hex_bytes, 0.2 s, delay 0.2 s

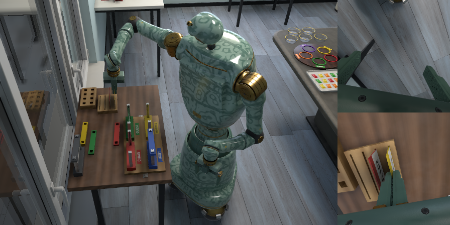R -283 1168 1475, -5 100 -1, 99 5 13, 1. L 214 1344 1026, 0 100 0, 81 0 -59, 110. Base. Camera 2029, 1 67 74, 100 -2 0

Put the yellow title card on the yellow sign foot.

7B483B5DA7E780381DFF7800800800800800800000800800800
